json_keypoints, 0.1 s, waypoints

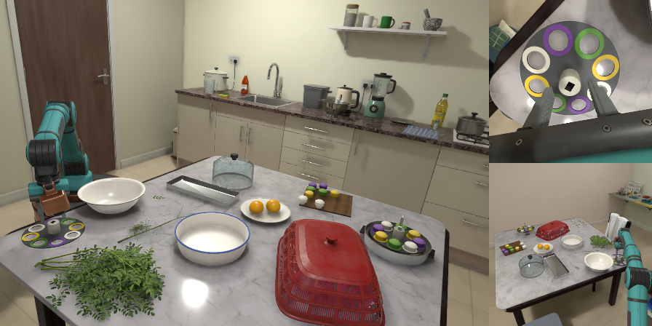R 799 650 62, 0 0 -100, -76 64 0, 52. Base. Camera 1514 1514 654, -90 -27 -34, -31 95 9
{"arm": {"points": [798.7, 650.8, 182.3, 825.9, 627.3, 62.3, 771.1, 673.4, 62.3]}, "base": [0.0, 0.0, 0.000]}

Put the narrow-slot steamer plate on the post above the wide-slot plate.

{"arm": {"points": [799.2, 651.0, 178.7, 826.7, 627.8, 58.8, 771.9, 673.9, 58.7]}, "base": [0.5, -0.1, 0.000]}
